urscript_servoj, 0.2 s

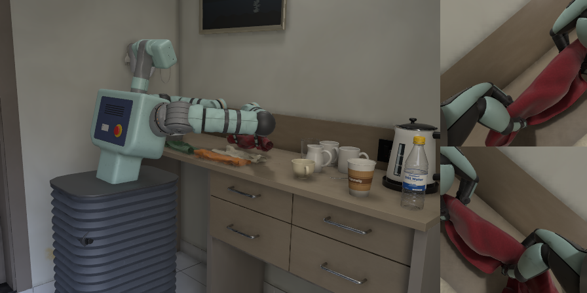R joints 84 58 -62 98 74 -76 88, 646 -148 885, 7 15 -99, 100 0 7, 1, tips 11 25 105, 15 38 104, 3 39 106. L joints 98 35 -73 84 74 -81 103, 648 -15 885, 7 -15 -99, -100 0 -7, 2, tips 13 -24 105, 21 -39 104, 2 -38 106. Torso joints 151. Base. Camera -809 -1398 1259, 68 71 -20, 72 -69 2
servoj([1.4580, 1.0209, -1.0792, 1.7157, 1.2992, -1.3242, 1.5404]) # right
rq_move(253) # right
set_thumb([0.011, 0.025, 0.105]) # right
set_index([0.015, 0.038, 0.104]) # right
set_middle([0.003, 0.039, 0.106]) # right
servoj([1.7043, 0.6105, -1.2749, 1.4664, 1.2870, -1.4162, 1.7946]) # left
rq_move(249) # left
set_thumb([0.013, -0.024, 0.105]) # left
set_index([0.021, -0.039, 0.104]) # left
set_middle([0.002, -0.038, 0.106]) # left
set_torso([0.151])
set_base([0.000, 0.000, 0.0000])

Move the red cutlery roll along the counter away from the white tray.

servoj([1.4309, 1.0674, -1.0693, 1.7452, 1.3021, -1.3020, 1.5193]) # right
rq_move(255) # right
set_thumb([0.014, 0.042, 0.100]) # right
set_index([0.017, 0.029, 0.100]) # right
set_middle([0.004, 0.033, 0.102]) # right
servoj([1.7111, 0.5684, -1.2798, 1.4497, 1.2795, -1.4306, 1.8229]) # left
rq_move(254) # left
set_thumb([0.014, -0.043, 0.100]) # left
set_index([0.017, -0.030, 0.101]) # left
set_middle([0.004, -0.033, 0.103]) # left
set_base([0.000, 0.000, -0.0001])
